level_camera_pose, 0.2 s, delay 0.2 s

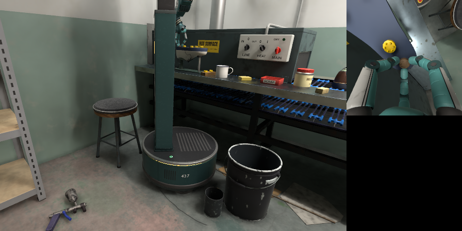R 54 28 1743, 0 100 0, -95 0 32, 24, tips 0 -21 152, 18 10 152, -17 10 152. Base. Camera 910, 1 35 94, 100 -3 0
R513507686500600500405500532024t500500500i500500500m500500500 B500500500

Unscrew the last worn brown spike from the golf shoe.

R513507686499600500411499454007t500506498i490494496m508495497
